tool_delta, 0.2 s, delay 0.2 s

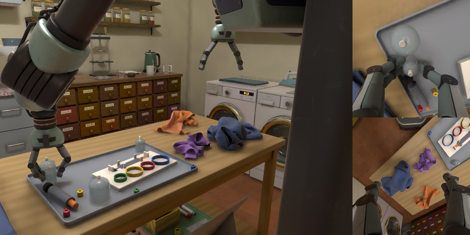R 169 88 1041, 0 100 0, -99 0 -12, 126, tips 0 -75 146, 12 74 147, -12 74 147. L -369 390 755, 0 100 0, 94 0 35, 26, tips 0 23 146, 12 -19 147, -12 -22 147. Base. Camera 429, 0 27 96, 100 -2 0

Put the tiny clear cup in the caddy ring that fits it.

R500500500500500500500 L500500496500500500482t500487495i500508497m500509497 B500500500
